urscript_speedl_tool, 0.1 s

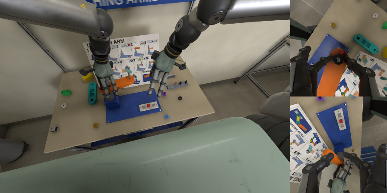R 33 376 326, -41 91 0, 1 0 -100, 23, tips 0 -22 144, 23 101 131, 0 19 146, -23 102 129. L -222 442 324, -23 95 -22, -69 1 72, 25, tips 0 22 144, 23 -78 145, 0 -21 146, -23 -88 141. Base. Camera 1487, 0 86 50, 100 0 0

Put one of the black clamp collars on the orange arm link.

speedl(in_tool([0.000, 0.000, 0.000, 0.00, 0.00, 0.00]), a=5) # right
rq_move(208) # right
set_thumb([0.000, 0.000, 0.000]) # right
set_index([0.000, 0.000, 0.000]) # right
set_middle([0.000, 0.000, 0.000]) # right
set_ring([0.000, 0.000, 0.000]) # right
speedl(in_tool([0.000, 0.000, 0.000, 0.00, 0.00, 0.00]), a=5) # left
rq_move(202) # left
set_thumb([0.000, 0.000, 0.000]) # left
set_index([0.000, 0.000, 0.000]) # left
set_middle([0.000, 0.000, 0.000]) # left
set_ring([0.000, 0.014, 0.008]) # left
set_base([0.000, 0.000, 0.00])
